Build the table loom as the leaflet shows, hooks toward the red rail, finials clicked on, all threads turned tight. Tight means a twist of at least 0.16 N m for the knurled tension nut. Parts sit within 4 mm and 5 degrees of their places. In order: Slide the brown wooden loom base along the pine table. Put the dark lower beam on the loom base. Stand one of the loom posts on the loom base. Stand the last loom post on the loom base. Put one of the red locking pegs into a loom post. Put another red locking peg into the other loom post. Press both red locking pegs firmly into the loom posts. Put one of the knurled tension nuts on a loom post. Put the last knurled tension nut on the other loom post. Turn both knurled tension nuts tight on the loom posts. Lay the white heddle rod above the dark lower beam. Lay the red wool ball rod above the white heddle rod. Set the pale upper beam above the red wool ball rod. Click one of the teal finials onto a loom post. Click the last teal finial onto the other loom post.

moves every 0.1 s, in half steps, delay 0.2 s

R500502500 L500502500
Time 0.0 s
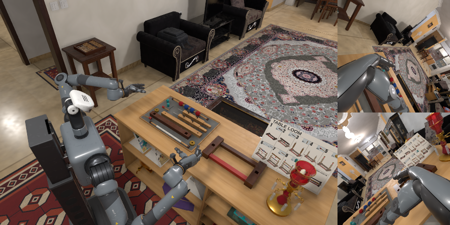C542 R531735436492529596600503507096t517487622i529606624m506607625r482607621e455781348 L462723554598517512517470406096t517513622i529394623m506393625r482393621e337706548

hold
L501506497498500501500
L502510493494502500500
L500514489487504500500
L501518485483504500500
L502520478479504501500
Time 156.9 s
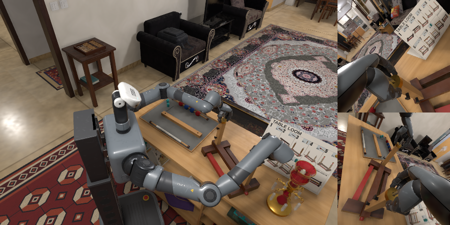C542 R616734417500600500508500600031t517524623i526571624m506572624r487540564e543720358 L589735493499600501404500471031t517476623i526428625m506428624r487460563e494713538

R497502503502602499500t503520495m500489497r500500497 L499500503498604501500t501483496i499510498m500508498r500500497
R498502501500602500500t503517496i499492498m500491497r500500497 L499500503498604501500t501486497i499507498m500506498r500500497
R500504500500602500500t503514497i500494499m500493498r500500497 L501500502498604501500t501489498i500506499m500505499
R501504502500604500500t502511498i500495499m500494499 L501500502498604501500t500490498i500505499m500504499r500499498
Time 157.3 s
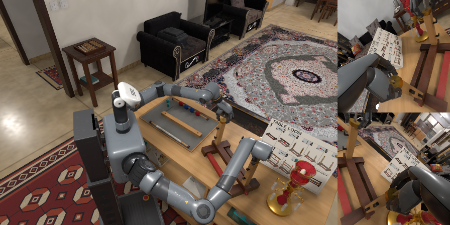C542 R616734417500600500576500565032t516523623i526571624m506572624r487540560e537724346 L588735493499600501412499547031t517477624i526429625m506429624r487460560e491715541

R501502502500592500500t501506499i500497499m500497499 L500500500497594499500t500495499i500503500m500502500
R501504502500574500500t499500500i500499500m500499500r500500502 L500502500497576499500t499500500i500501500m500501500r500500501
Ri500501500m500501500r500500502 L499500498t500501500i500499500m500499500
R498502501498486501500t500499500i500502500m500502500 L499500498501488502500t500501500i500499500m500498500
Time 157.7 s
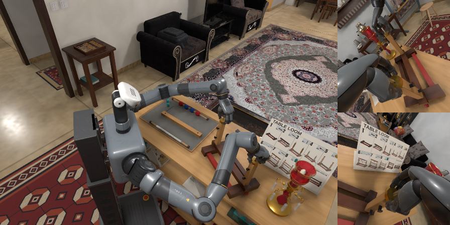C542 R616734418501600501600499503033t516522624i526571624m506572624r487540559e539724350 L589735494500600500461500592033t517478624i526428625m506428625r487459558e499714532

R497502499498442501500t501499500i500503500m500502500e488488473 L498502501501444502500t500501500i500498500m500497500
R497502499500414500500t500498500i500503500m500503500 L498502501500414500500t500502500i500497500m500497500e455502551
R499500496502402499500t500493500i500505500m500505500r500500502 L499502498500400500500t500506500i501494500m500495500r500500503
R500500496502398499500t500495500m500504500r500500504 L499502496499396498500i500496500r500500505
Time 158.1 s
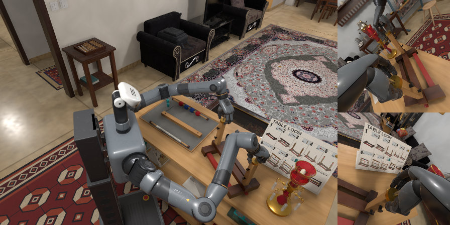C542 R616734418500600499593500536038t516520624i526574625m506575625r487540560e537723346 L588735494499600501433499574038t517480624i526426625m506425625r487459559e494715538

R503502497502396499500m500502500r500500505 L500504496499398498500t500503500m500498500r500500505
R504500499502396499500 L501504497499398498500r500500504
R502500499500398500500t500506500i500495500m500495500r500500503 L502502499502396499500t500493500i500505500m500505500r500500503
R503502501500396500500 L502502499502396499500t500494500
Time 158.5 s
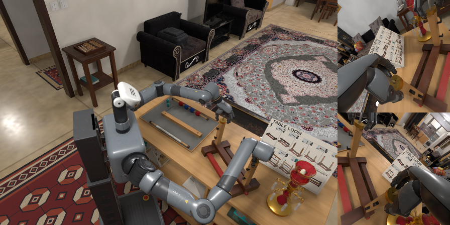C542 R616734417501600500540500591046t516515624i526578624m506579625r487540565e539721349 L588735493500600500400500505046t517484624i526422625m506422625r487460565e490714541

R503500501502406499500m500495500 L502502499500406500500t500495500i500505500m500505500e545480456
R500502500500426500500t500504500i500496500m500495500 L502502499500426500500t500499500i500501500m500501500
R498502501498452501500t501507499m500497499r500500499 L500500500502452499500t500491498i500504499m500504499r500500499
Rt502517496i499492499m500493498r500500497 L497500499503478501500t501480495i499510498m500509497r500500497
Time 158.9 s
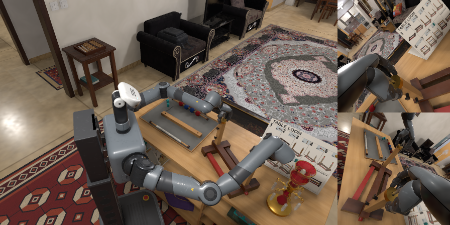C542 R616734417500600501473499596035t516521624i526574625m506573625r487540567e547715367 L589735493500600500420500440036t517479624i526427625m506427625r487460567e498711533

R497500499499496498500t503526492i499487497m500489496 Lt502473492i499514497m500513496
Rt502523493i499488497m500491496r500500497 Lt503476493i499512497r500500497
Rt501521494i499487497m500490497r500500497 Lt503477494i499512497r500500497
Rt501518495r500500497 Lt503480495i499511498m500511497r500500497
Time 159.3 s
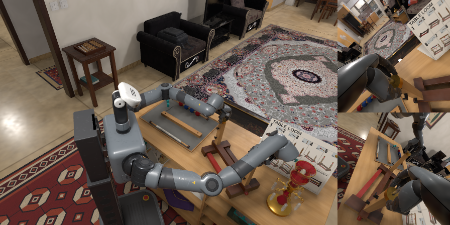C542 R616734417501600501464500593031t517524623i526573625m506571624r487540564e547713371 L589735493500600501426500433031t516476623i526429624m506428624r487460564e500711531

Rt501517496i499489498m500492498r500500497 Lt503481495i499509498m500510497r500500497
Rt501515496i499491498m500493498r500500497 L498498501t502484496i499508498m500508497r500500497
Rt501513497m500494498 Lt502486497i499507499m500507498
Rt501512498i499492499m500495499r500501498 Lt502488497i500506499r500499497
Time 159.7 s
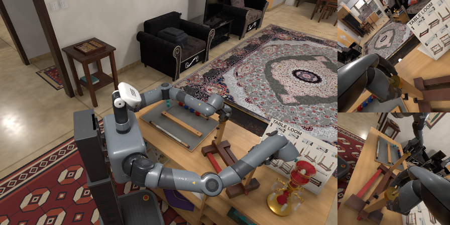C542 R616734417501600500464500593031t516524623i526573625m506571624r487540560e547713371 L589735493500600501426500433032t517477623i526429624m506428624r487460560e500711531

Rt501511498r500501498 Lt502488498m500506498
Lt501489498
R498500501500504500500t501510498i500493499m500496499r500501499 L497498499500504500500i500505499r500499499
R498500501500524500500t501509498i500494499 L497500499500524500500t501489498r500498499
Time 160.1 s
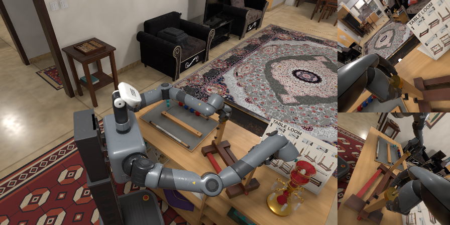C542 R616734417501600500464500593032t516523623i526572625m506571624r487541558e547713371 L589735493500600501426500433033t517477624i526428625m506428625r487459557e500711531

R497500499498548501500t501508498i500495499m500497499r500501499 L498500501500548500500
R497500499500574500500t501508499r500501499 L498498501498576501500m500505499
R497500499500594500500 L498500501498594501500
R496500500500602500500t502510498i500495499r500501500 L496500501499602498500e463502537
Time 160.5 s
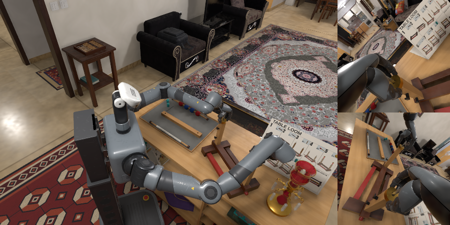C542 R616734417500600499498501600033t516522623i526572625m506571624r487542557e544719360 L589735493499600501407499463033t517478624i526428625m506428624r486457556e495712537

R496502501502604499500i500494499 L496500501499604498500
R497502503502604499500t502510498i500495499 L499500503498604501500
R499502503500602500500 L499500503498604501500
R501502502500602500500i500494499m500496499 L501500502498604501500
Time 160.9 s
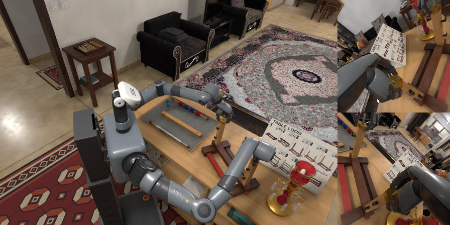C542 R616734417500600500569500572032t516523623i526572625m506571624r486543557e537722345 L588735493499600501408499538033t518477624i526428625m506428625r486457556e490714542

R501502502500600500500t502508499i500496499m500497499 L500498500498602501500t500492499i500504500m500504499
R501502502500586500500t501503500i500499500m500499500 L499500498498586501500t500497500i500501500m500501500
R501502502499560498500t500499500i500501500m500501500 L499500498498560501500t500501500i500499500m500499500
R500502500497510499500t500499500i500502500m500502500 L499500498500512500500t500501500i500499500
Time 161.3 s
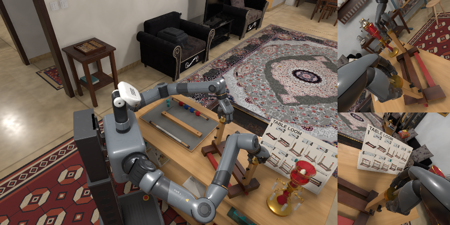C542 R616734418500600501600500508033t516522624i526572625m506571624r486543557e539722348 L588735494500600501456499590033t518478624i526428625m506428625r486457556e498713534

R498502501498462501500t500498500i500502500m500502500 L499500498500462500500t500502500i500498500m500498500
R497502499498428501500t500498500i500503500m500503500 L496500501500426500500t500502500i500498500m500497500
R497500499500406500500t500495500i500505500m500505500r500499501 L497502499500406500500t500506500i500495500m500495500r500501502e454496549
R500500496502398499500t501496500i500503500m500505500r500499505 L499502498500398500500t499505500i500495500r500502505
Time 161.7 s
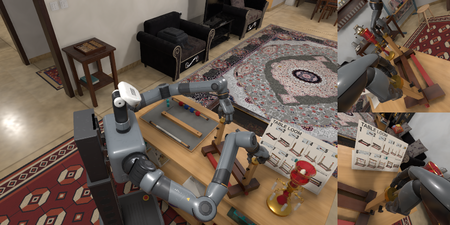C542 R616734418500600500596500527038t516520624i526575625m506573624r486543557e538722346 L588735494500600501440499580038t518480624i526425625m506426625r486457556e495714537

R502500495502396499500m500503500r500497507 L499504498500396500500r500503506
R503502497500398500500r500498507 L500504496499398498500i500499500r500502507
R502502499500398500500t501504500i500497500m500497500r500499506 L503502497499398498500t500495500i500503500m500504500r500501506
R502500499500398500500t500506500i500495500m500495500 L502504499500396500500t500493500i500505500m500506500
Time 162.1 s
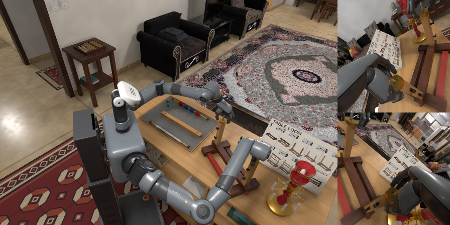C542 R616734417500600499549500587045t516516624i526578625m506578624r487540563e538721348 L588735493499600500401499514047t517485624i526421625m506422625r487460562e489712542

R502502499500400500500i500495500 L502504499502400499500i499505500e542480459
R501502502500416500500t500505500i500495500m500495500 L502502499502416499500t500495500i499506500m500505500r500500501
R501502502500442500500i500498500m500499500 L500500500503442501500t500495499i500503500m500503499
R498500501500490500500t501512497i500494498m500495498r500500498 L498500501501490502500t501485496i499507498m500507497r500500498
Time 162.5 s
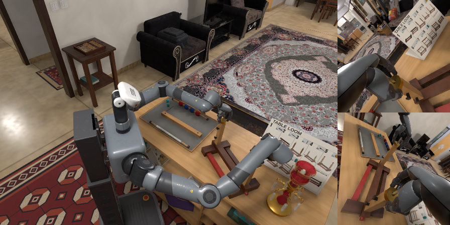C542 R616734417500600500479500598035t517521624i526573625m506573624r487540567e546715365 L589735493501600500416500445035t517479624i526427625m506427625r487460566e497710534

R497500499498538501500t502523494i499490498m500491497r500500497 L498500501501536502500t503476493i499510497m500511496r500500497
R497500497498574501500i499490498 L496500501501572502500t502481495i499508498m500509497
R496500500500594500500i499488498m500489497r500500497e464528407 L497500499500594500500t501483496i499509499m500509498r500500497e459502545
R496500501500602500500t502519495m500490497r500500497 L496500501500602500500t501484496r500500497
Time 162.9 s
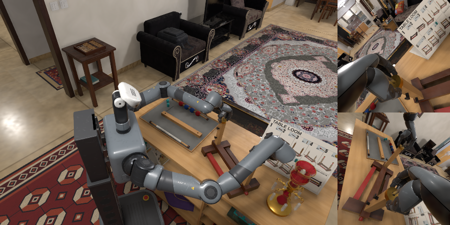C542 R616734417500600500499500600031t516524623i526572625m506572624r487540564e544718360 L589735493499600500407499463031t517476623i526428624m506429624r487460564e495711537

R497500503500602500500t502517496i499490498m500491498 L496500501500604500500t501485497
R499502503500602500500t502515496i499492498m500493498r500500497 L499500503498604501500t501487497i499507498m500507498r500500497
R499502503500604500500t502512497i500494499m500494499 L501500502498604501500t500489498i500505499m500506499
R499502503499604498500t502510498i500495499m500495499r500500497 L501500502498604501500t500491498i500504499m500504499r500499497
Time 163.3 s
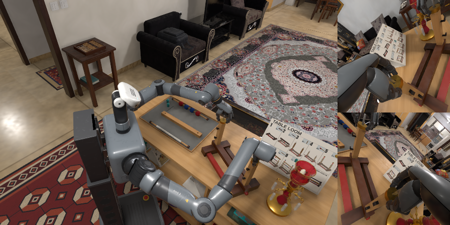C542 R616734417499600500569501572031t516524623i526571625m506571624r487540561e537721345 L588735493499600501408499538031t517477624i526428625m506429625r487460561e489712542

R501502502499600498500t502507498i500496499m500497499 L501500502498602501500t500494499i500503500m500503499
R501502502500584500500t501503500i500499500m500499500r500500501 L500500500498586501500t500498500i500501500m500501500r500500501
R501502502500558500500t499500500i500501500m500501500 L499500498498560501500t500501500i500500499m500500499
R498502501498510501500t500499500 L497500499500510500500t500501500i500499500m500499500
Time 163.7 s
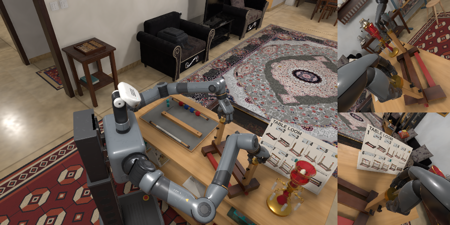C542 R616734418500600501600500508033t516522623i526572624m506572624r487540559e539721348 L589735494500600501456499590033t518478624i526428625m506429625r487459558e498712534

R497502499498464501500t500499500i500502500m500502500 L497500499500464500500t500501500i500498500m500498500
R497500499500428500500t501498500i500503500m500503500e485490469 L497500499500428500500t500502500i500497500m500497500e457496546
R499500498500406500500t500494500i501506500m500506500r500500501 L497502499500406500500t500506500i501494500m500494500r500500501
R500500496500398500500t501495500i500504500r500500504 L499502498500398500500m500495500r500500504
